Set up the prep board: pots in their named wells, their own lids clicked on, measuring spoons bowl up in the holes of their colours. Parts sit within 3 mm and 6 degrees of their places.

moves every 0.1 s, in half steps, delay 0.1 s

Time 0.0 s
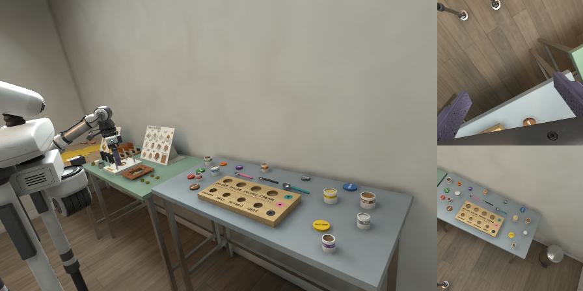C518 R362589533500600501453499588110e283569516

hold
B503499502
B511496507
B522493514
B534489521
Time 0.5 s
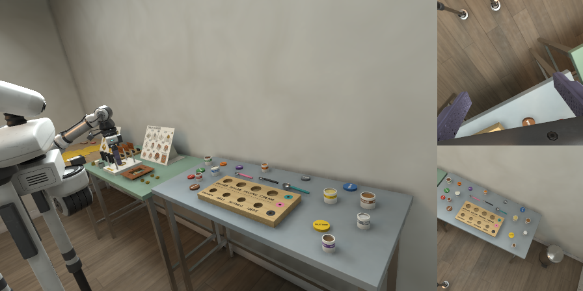C518 R363588534500600501452499588110e284569516

B544486527
B553483532
B560481537
B565480540
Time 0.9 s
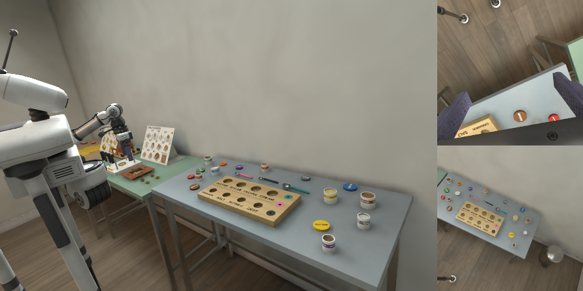C518 R374589543500600501446499584110e294569518

B568479542
B569479542
B567479542
B564480540
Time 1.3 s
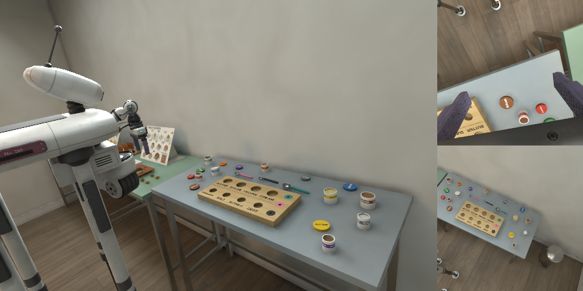C518 R390589559500600501435499576110e316569525

B558482536
B551484532
B542487526
B533489520
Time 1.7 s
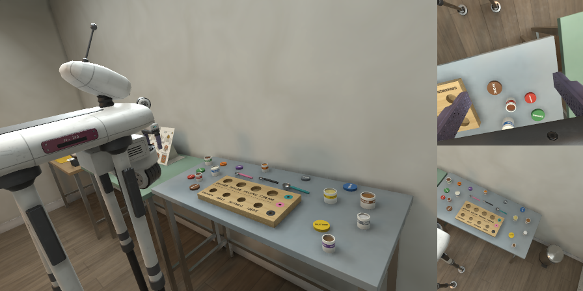C518 R399589570500600501429499570110e327569529

B521493513
B510497507
hold
hold
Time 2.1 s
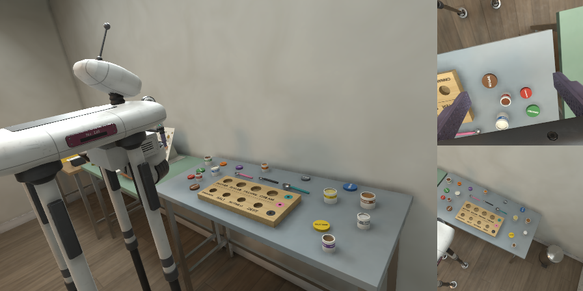C518 R402589575500600501427499568110e333569533

hold
hold
hold
hold
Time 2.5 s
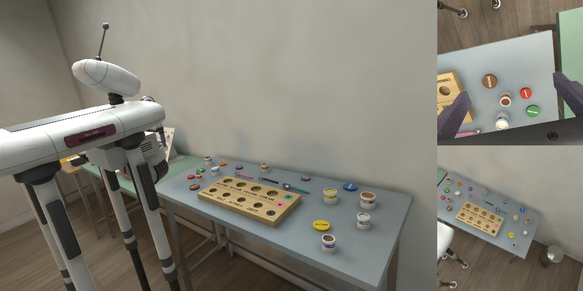C518 R402589575500600501427499568110e332569532

R512500515e506478500
R524502534500500500460e518454504
R540518559500500500460e529436513
R549536575500500500460e537454539
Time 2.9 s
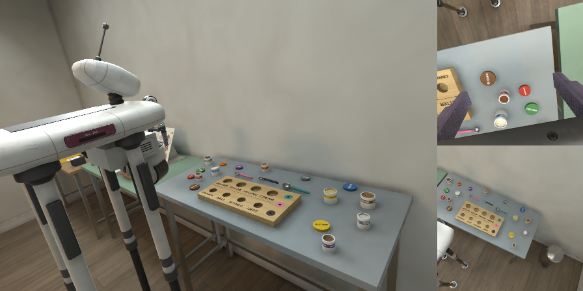C518 R406590581500600500427499568110e336561534

R555548584e543482564
R558552587501500498461e543504575
R558556587e547512576
R558556587
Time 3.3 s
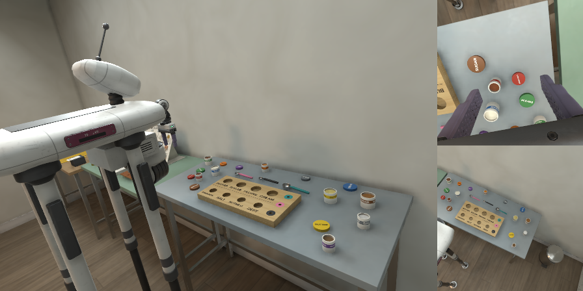C518 R415599596499600499427500568072e342559544

R556556586
R558556587e555524571
R558556587e559522566
R559556585
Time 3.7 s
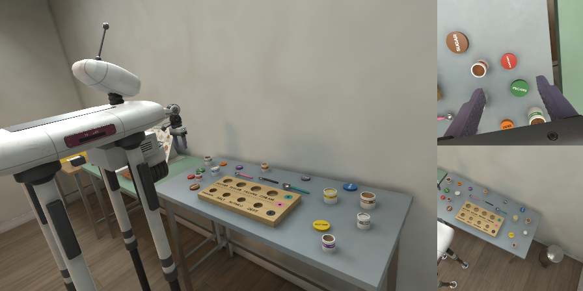C518 R426610613500600499427500568069e353563559

R559556585
R558556587
R558556587e576532555
R559556585e578532549
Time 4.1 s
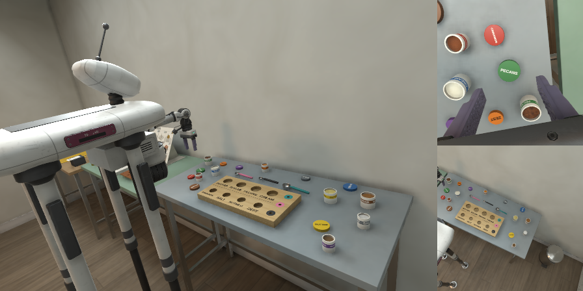C518 R438622633499600499427500568069e370571575

R559556585503500499500e585534548
R559558585
R555558584
R551556576501500498500
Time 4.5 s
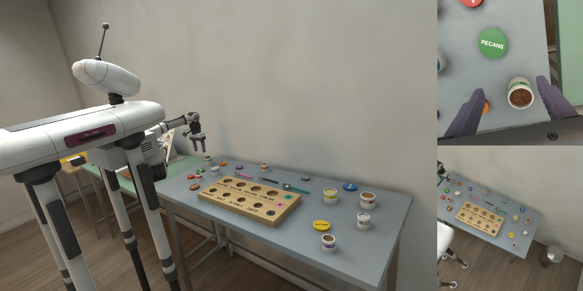C518 R448632648499600499427500568069e383576582

R540550559
R529540542
R517528523
R509518512
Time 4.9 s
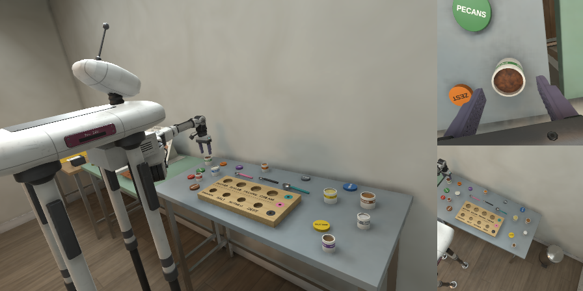C518 R455642659500600499427501568069e401584588

R502510505
hold
hold
hold
R501518492
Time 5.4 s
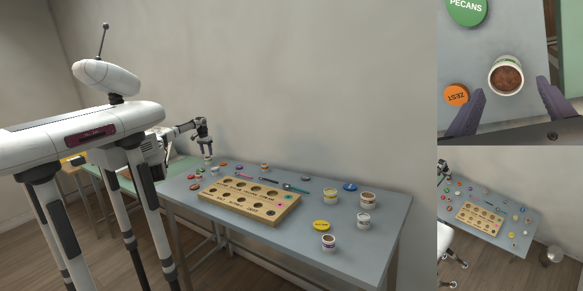C518 R456643660500600500427500568069e401585588

R503538486
R502550490
R499546496
R500536500
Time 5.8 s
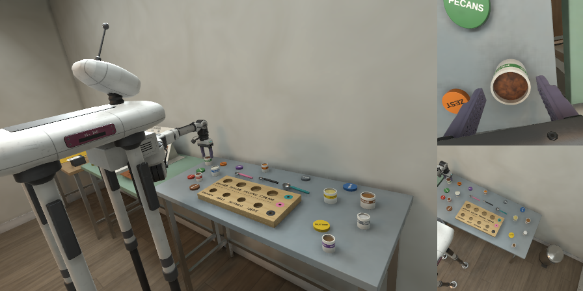C518 R456649658500600500427500568069e399588588

R500522500500498500472
R500510500
R500504500
R500502500
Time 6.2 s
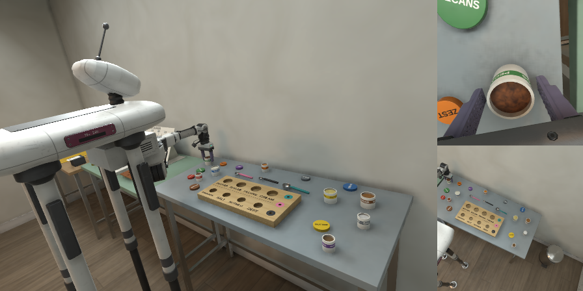C518 R456654658500600500426500568069e399591588

hold
hold
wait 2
R501478498
R503454492e494472498
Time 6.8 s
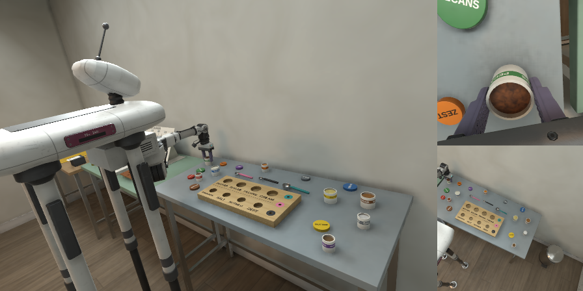C518 R456654658500600500426500568052e399591588

R514428473e485458495
R524420451e479452493
R537430426500502500500e472458490
R543452409e472466490
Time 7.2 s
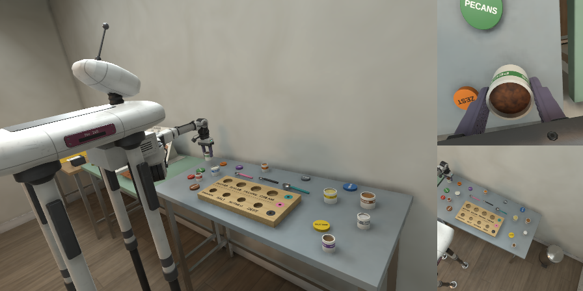C518 R459643653500600500426500568052e397584587

R550476397e481480495
R551490395e485486495
R553498394
R553500394497500501500
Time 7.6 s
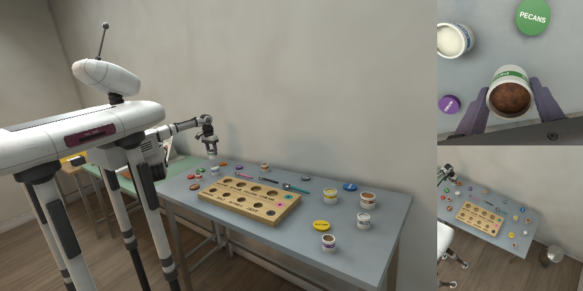C518 R470636632500600501427500568052e392579585

R553500394e512494502
R553500394e518490502
R553502394e522494504
R553500394e530494505
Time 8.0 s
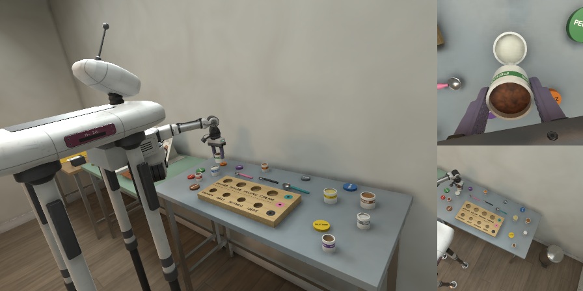C518 R479636613500600500427500568052e393578586

R552500396e537492505
R553500394e543492505
R552500396e549494505
R552500396e556492503
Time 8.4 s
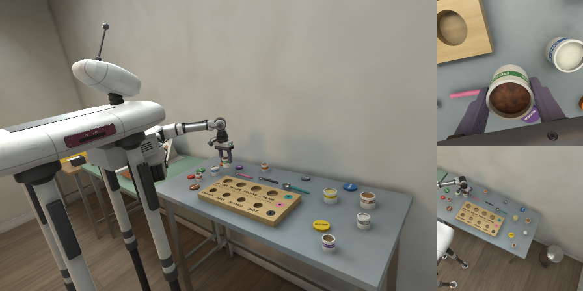C518 R491636592500600500427500568052e400576587

R552500396e563492502
R551500395e568494499
R551500395e573494497
R551500395e579494492
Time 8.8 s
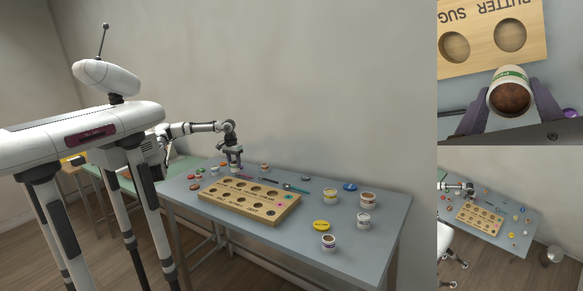C518 R502636571500600500427500568052e413575587

R552500396499500502500e587494489
R552502396e588496485
R551508399e588498481
R547514406e582504479
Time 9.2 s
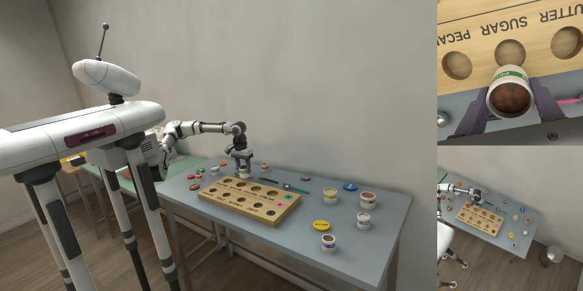C518 R513636550500600500427499568052e430573585

R537520428e564504481
R525522449
R514522473
R507516488
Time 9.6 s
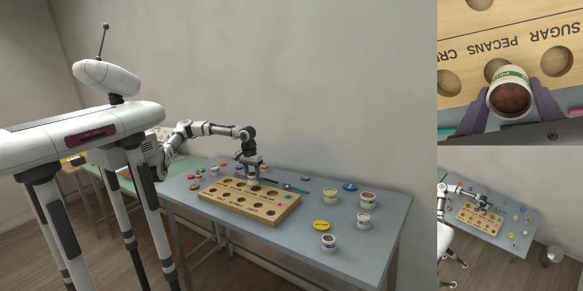C518 R521640535500600500427500568052e444574582

R503508499
R500502500
hold
hold
hold
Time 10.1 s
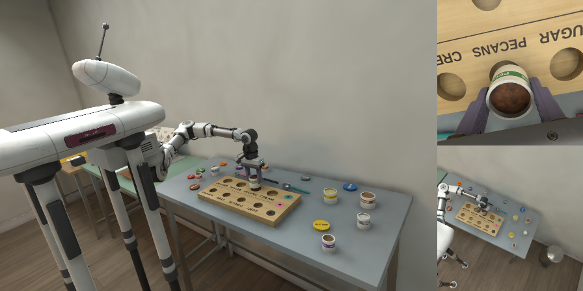C518 R522643534500600500427500568052e445576581

R500500500
R501502498
R502506494
R503510492
R502510494
R501510496
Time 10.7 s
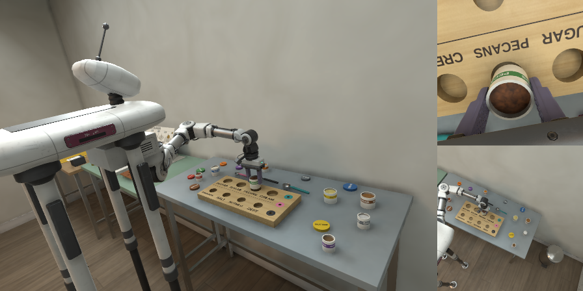C518 R522644533500600500427500568052e446576581

R501510498
R501512498
R500512500
R500512500
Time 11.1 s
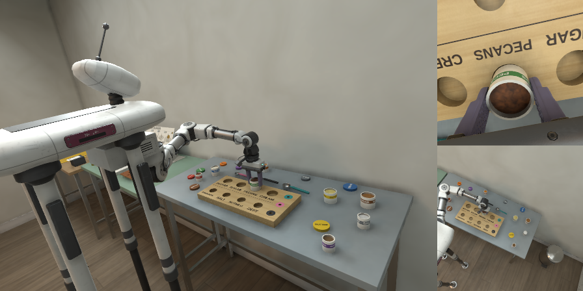C518 R522646532500600500427500568052e447578581

R500512500
R500512500
R500510500
R500508500
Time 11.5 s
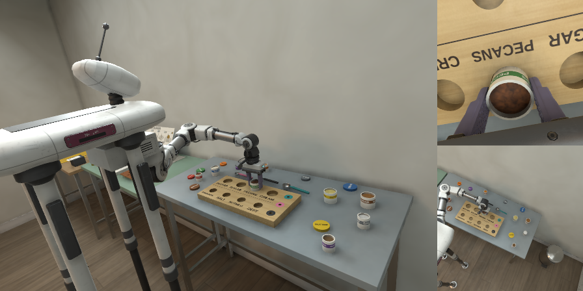C518 R522649532500600500427500568052e447579581

hold
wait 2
R500500500500500500516
hold
hold
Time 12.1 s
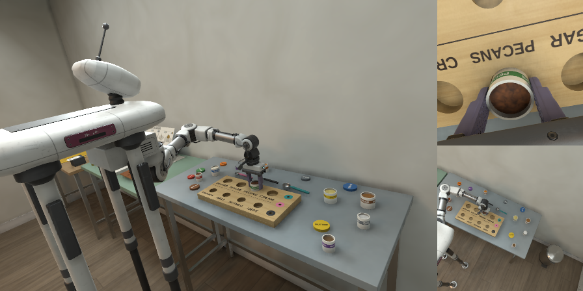C518 R522650532500600500427500568052e447580581

hold
hold
hold
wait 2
R501480503
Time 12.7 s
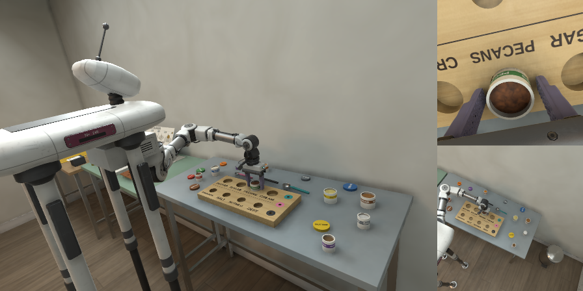C518 R522650532500600500427500568068e447580581

R504458508500500500488e494474498
R509436527e487466500
R518428549e483466500
R528444576e484482503
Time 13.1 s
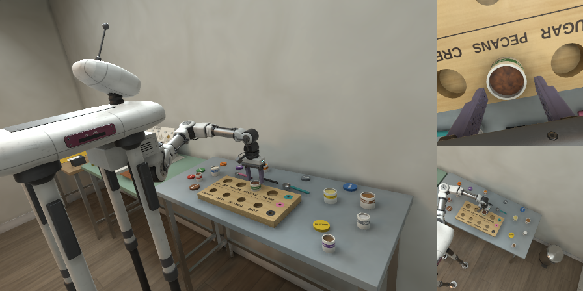C518 R524639537500600500427500568056e445574581

R536468594e488496504
R539492603e494508504
R539508605501500498500e501514503
R539516603e508520501
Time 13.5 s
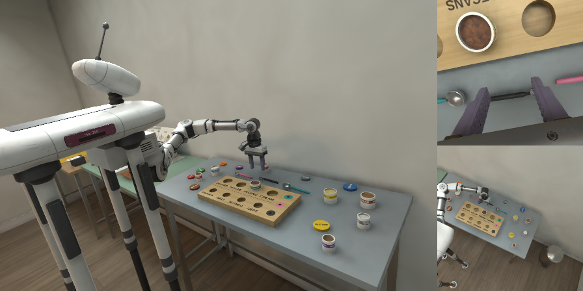C518 R530635554499600500427500568056e444574582

R539518603e513520498
R539518603e521520495
R541520604e524520492
R538522601501500498500e531522490
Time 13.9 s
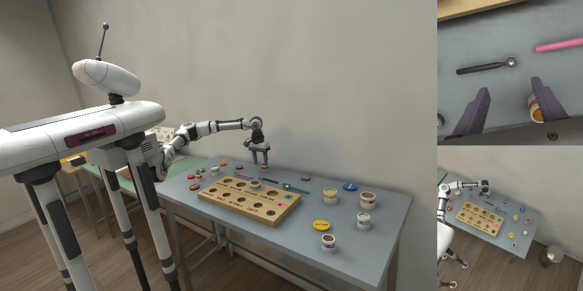C518 R538639578500600499427500568056e448579581

R535524591e534520487
R529522572
R522520551
R513516530
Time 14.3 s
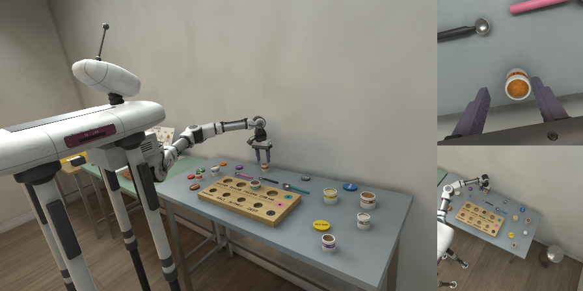C518 R543643592500600499427500568056e453582579

R507512515
R504506506
hold
hold
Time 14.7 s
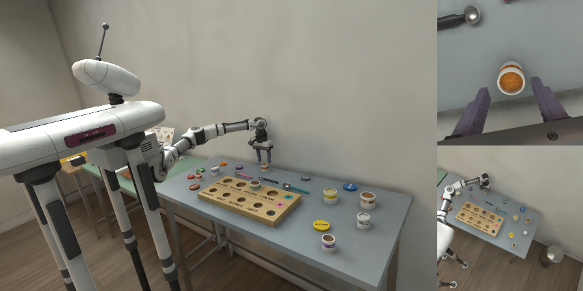C518 R544645596500600500427500568056e456584578

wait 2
R498516499
R496532501
R496540501
R499534502
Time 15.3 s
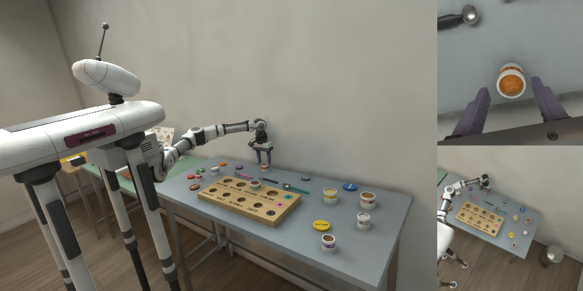C518 R544648595500600500427500568056e455586578

R500524500
R500516500500500500473
R500508500
R500506500
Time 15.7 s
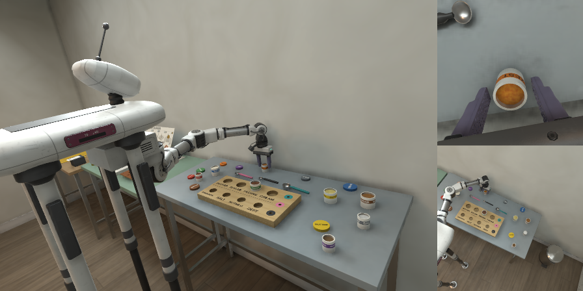C518 R544653596500600500427500568056e455589578

hold
hold
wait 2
R499480497e500484500
R497454490e496468501
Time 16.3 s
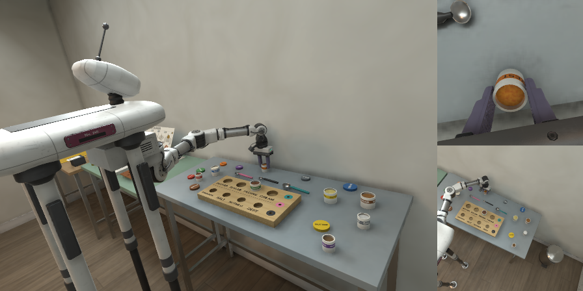C518 R544654596500600500427500568039e455589578

R491426471e488456504
R485416448e476454506
R478426420e469452508
R474446401
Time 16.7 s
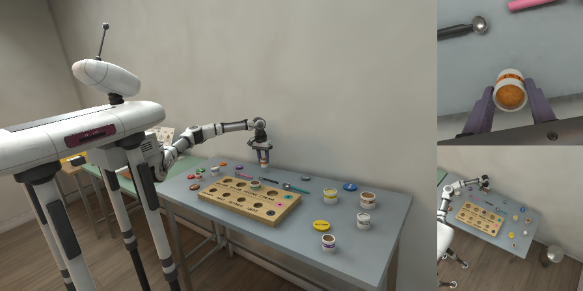C518 R542640588501600500427500568039e451579580

R470468389
R469482387
R469490385499500502500e489482500
R470494383e499480496
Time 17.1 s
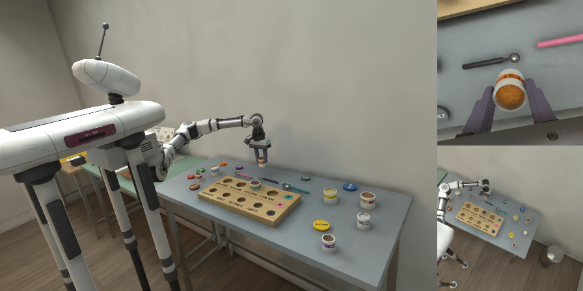C518 R537634569501600500427500568039e447576581

R468494382e506484494
R468494382e509486493
R470492383e517486489
R470492383e525484484
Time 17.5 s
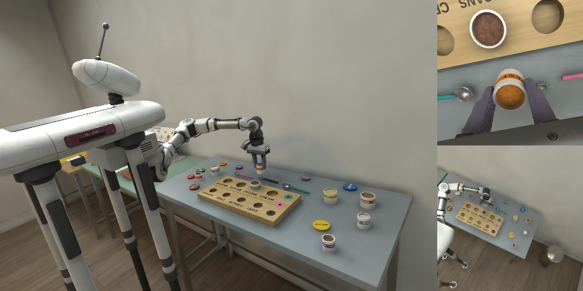C518 R532632546501600501427500568039e447572580

R469492385499500502500e530486481
R469494385e536486477
R469498385e542486473
R469504385e545486469
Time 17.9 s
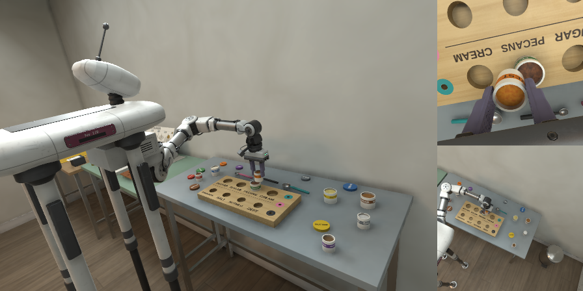C518 R526631522500600501427500568039e453569576

R471518392
R473534403
R483548430
R490550458
